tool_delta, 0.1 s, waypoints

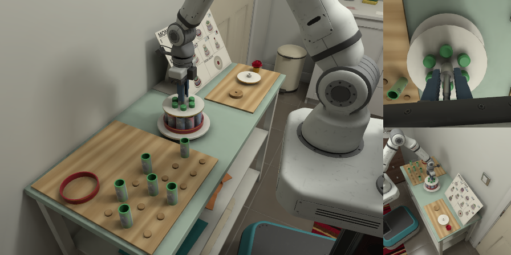R -28 557 888, 0 100 -1, 44 0 90, 21. Base. Camera 1447, 0 62 79, 100 0 0

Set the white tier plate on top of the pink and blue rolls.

R500500508500500500491 B500500501
